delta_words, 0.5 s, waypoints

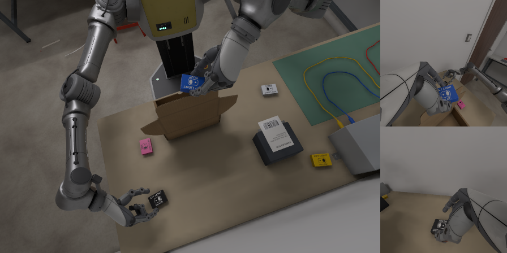R -194 710 10, 65 67 36, 46 2 -89, 33, tips 13 16 134, 17 85 135, 7 47 80, -11 43 71. L -28 437 283, -69 73 3, 3 -2 100, 23, tips 14 -23 134, 16 -76 135, 7 -48 68, -11 -47 60. Base. Camera 765, -8 93 36, 100 9 0

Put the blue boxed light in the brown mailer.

R right 0 close 1t500500500m500500500r500500500 L left 55 down 78 away 60 ccw 16 tipright 2 close 16t499489498i501511498m500500500r500501500 B500500500
